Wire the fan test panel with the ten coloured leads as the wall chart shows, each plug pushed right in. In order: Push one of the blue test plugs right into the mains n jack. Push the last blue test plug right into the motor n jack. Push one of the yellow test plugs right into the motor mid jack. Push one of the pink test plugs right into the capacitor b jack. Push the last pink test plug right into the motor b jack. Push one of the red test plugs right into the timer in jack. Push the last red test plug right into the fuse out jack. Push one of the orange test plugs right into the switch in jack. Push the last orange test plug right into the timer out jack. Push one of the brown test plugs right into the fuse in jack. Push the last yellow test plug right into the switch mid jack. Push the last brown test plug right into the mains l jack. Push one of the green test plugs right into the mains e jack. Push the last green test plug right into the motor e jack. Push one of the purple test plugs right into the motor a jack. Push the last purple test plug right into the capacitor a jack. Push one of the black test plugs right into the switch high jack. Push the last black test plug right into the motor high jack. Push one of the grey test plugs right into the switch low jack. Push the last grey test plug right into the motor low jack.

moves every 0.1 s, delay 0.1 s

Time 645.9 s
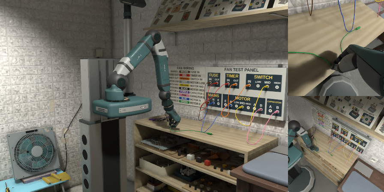C507 R545604668475585547583544466000t515542625i517551626m507545563e514462640

R500500500
hold
hold
hold
hold
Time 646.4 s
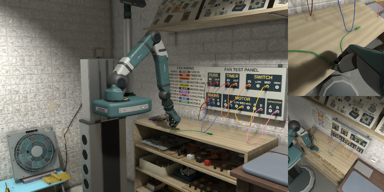C507 R545604668475585547583544466000t515542624i517551626m507545563e514462640

R505491496500501499500
R511481491501502497500
R515474487501502496500
R517472486501502495500
R518471486501503495500
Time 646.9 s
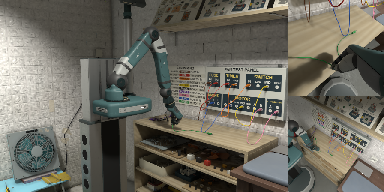C507 R549597665479585548584541465000t515542624i517551626m507545563e511458635

R518471486501503495500
R518471485501504495500
R519472484501504496500
R520473484501504496500
R521473484501505496500
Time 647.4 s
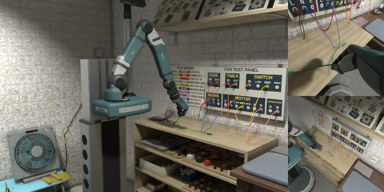C507 R559581657490586551585534460000t515542625i517551626m507545563e501449626

R520473483501505496500
R520473483501504495500
R521474483500504495500
R521475483500504496500
R521475482500504496500
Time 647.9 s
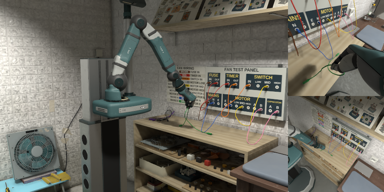C507 R571567649501585552584528453000t515542624i517551626m507545563e493445619

R522476482500505495500
R523477481500505495500
R523478480500504496500
R523479479500504496500
R523481480500504495500
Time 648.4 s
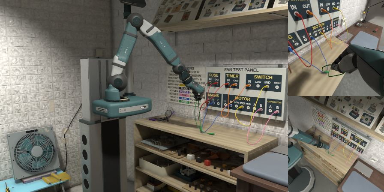C507 R583554639512585552582521447000t515542625i517551626m507545563e489443615

R519483483500503496500
R515487486500503497500
R509492491
hold
hold
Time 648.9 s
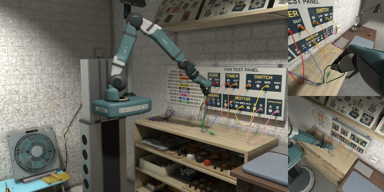C507 R593546632520584551580516442000t515542625i517551626m507545563e489443613

hold
hold
hold
hold
hold
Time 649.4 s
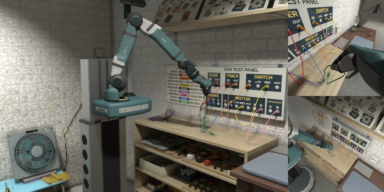C507 R593546631520584551580516442000t515542625i517551626m507545563e489443613

hold
hold
hold
hold
hold
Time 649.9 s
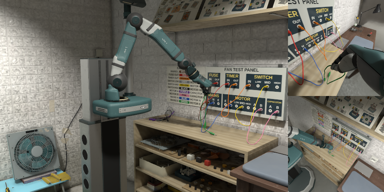C507 R593546631520584551580516442000t515542625i517551626m507545563e489443613

hold
hold
hold
hold
hold
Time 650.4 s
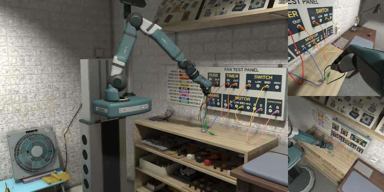C507 R593546631520584551580516442000t515542625i517551626m507545563e489443613

hold
R499501499
R496508495500501501500
R491516492
R484517499500500503500
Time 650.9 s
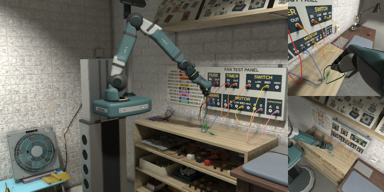C507 R592548630520584551579517441000t515542625i517551626m507545563e490443613

R479513509500498504500
R477509517501497504500
R477508521501496504500
R478508522501496504500
R478509522501495504500
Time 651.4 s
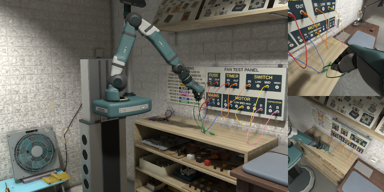C507 R580555637512585552580522445000t515542625i517551626m507545563e488443614

R478511522500495504500
R479512522500495504500
R480514521500495504500
R480516521500495505500
R480517520500495505500
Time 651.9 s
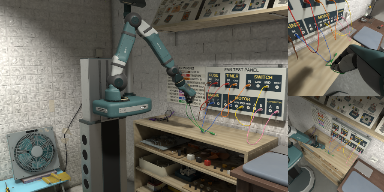C507 R568561648501585552583528452000t515542624i517551626m507545563e487442617

R481518520500496504500
R482520519500496504500
R482521519499495504500
R483521518499495504500
R483522517500496503500
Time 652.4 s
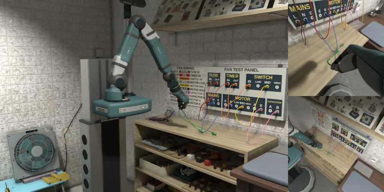C507 R558572658490585551584535459000t515542624i517551626m507545563e492445622

R484523517500496503500
R485524516499496503500
R485525515499496503500
R485525514499496503500
R486526514499497503500
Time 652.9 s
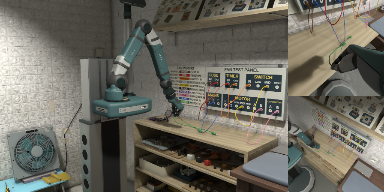C507 R550585666481585549585539465000t515542624i517551626m507545563e500450630

R487526513500497503500
R488527513499497502500
R488527512499497502500
R490524510499497502500
R492519508499498502500
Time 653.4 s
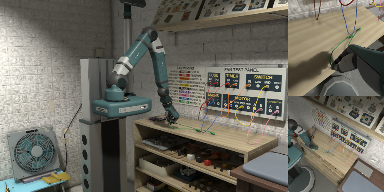C507 R543600672474585546585543470000t515542625i517551626m507545563e509458640

R495511505
hold
hold
hold
hold
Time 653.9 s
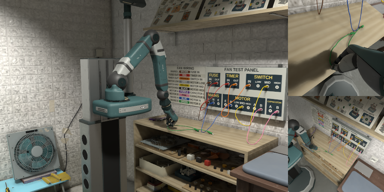C507 R541604674472584546585544471000t515542625i517551625m507545563e512462644

hold
hold
hold
R497500508500497500500
R494500517500495500500
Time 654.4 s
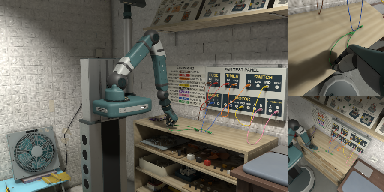C507 R541604674472584546585544471000t515542625i517551625m507545563e512462644

R493500520500494500500
R493500518500495500500
R495500511500497500500
hold
hold
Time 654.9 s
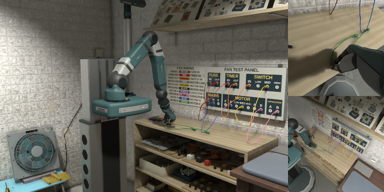C507 R538604682468584543587544478000t515542625i517551625m507545563e510463648

hold
hold
Rt502510496i502489496m500500501
Rt501498498i500502499m500499505
Rt501486500i498517501m500499508
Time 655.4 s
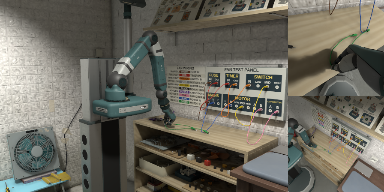C507 R538604682468584543587544478000t515541625i517551625m507545563e510463648

Rt501484500i498520500m499501507
Rt500485500i498517499m499501504
Rt500493500i500507499m500500502
Ri500501500m500500502
hold
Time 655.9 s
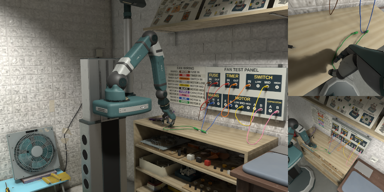C507 R538604682468584543587544478018t515524624i515570625m506545572e510463648

Rm500500501
Rm500499501
hold
Rm500499501
hold
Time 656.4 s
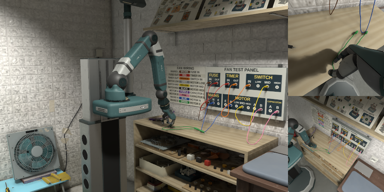C507 R538604682468584543587544478018t515524624i515570625m506544573e510463648

R500499500
R499492501
R498482502500499500500
R500472502500496498500
R502466501500493496500
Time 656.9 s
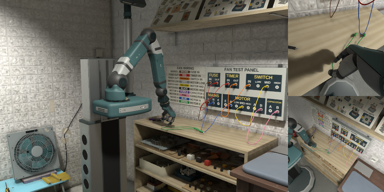C507 R538599683468585543587544479017t515524624i515569625m506544574e507460646

R505467498499491495500
R508470497498489493500
R510473497498488492500
R509475496498488492500
R508478497498489492500
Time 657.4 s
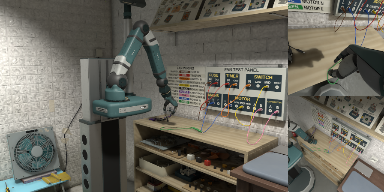C507 R542582681471589535595532496017t515524624i515569625m506544574e497450637

R507481498498491493500
R505488499499494496500
R502495499
hold
R499500500500500500500
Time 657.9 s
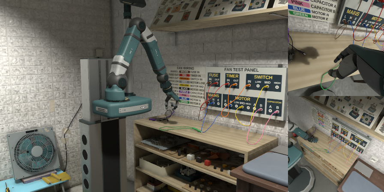C507 R544576680475592529597524507017t515524624i515569625m506544574e492447632

hold
R500500500
hold
hold
hold
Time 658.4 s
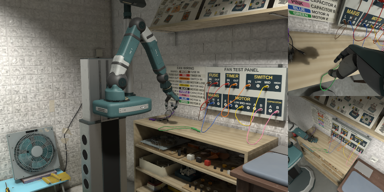C507 R544576680475592529597524507017t515524624i515569625m506544574e492447632

hold
hold
hold
hold
hold
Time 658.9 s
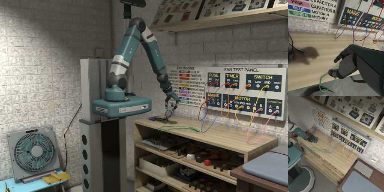C507 R544576680475592529597524507017t515524624i515569625m506544574e492447632

hold
hold
hold
hold
hold
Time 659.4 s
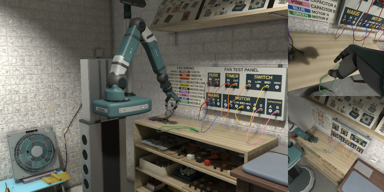C507 R544576680475592529597524507017t515524624i515569625m506544574e492447632

hold
hold
hold
hold
hold
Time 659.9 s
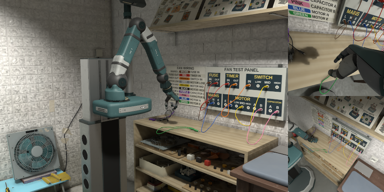C507 R544576680475592529597524507017t515524624i515569625m506544574e492447632

hold
hold
hold
hold
hold
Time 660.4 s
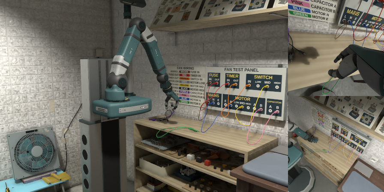C507 R544576680475592529597524507017t515524624i515569625m506544574e492447632

hold
hold
hold
hold
hold
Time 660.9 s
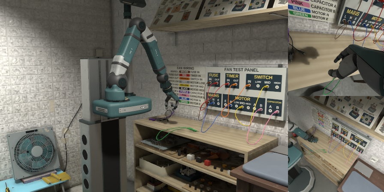C507 R544576680475592529597524507017t515524624i515569625m506544574e492447632

hold
hold
hold
hold
hold
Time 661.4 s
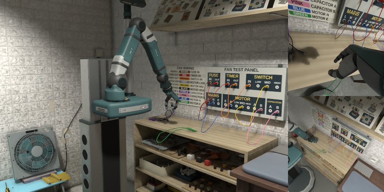C507 R544576680475592529597524507017t515524624i515569625m506544574e492447632

hold
hold
hold
hold
hold
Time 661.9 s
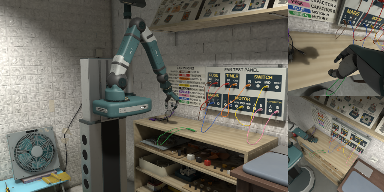C507 R544576680475592529597524507017t515524624i515569625m506544574e492447632

hold
hold
hold
hold
hold
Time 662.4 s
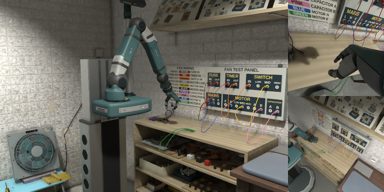C507 R544576680475592529597524507017t515524624i515569625m506544574e492447632

hold
hold
hold
hold
hold
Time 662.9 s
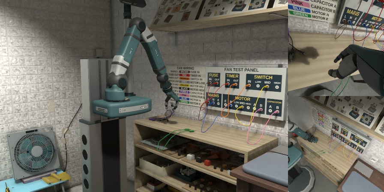C507 R544576680475592529597524507017t515524624i515569625m506544574e492447632

hold
hold
hold
hold
hold
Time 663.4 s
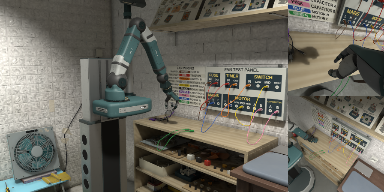C507 R544576680475592529597524507017t515524624i515569625m506544574e492447632

hold
hold
hold
hold
hold
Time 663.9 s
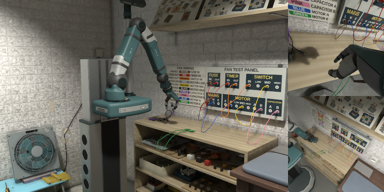C507 R544576680475592529597524507017t515524624i515569625m506544574e492447632

hold
hold
hold
hold
hold
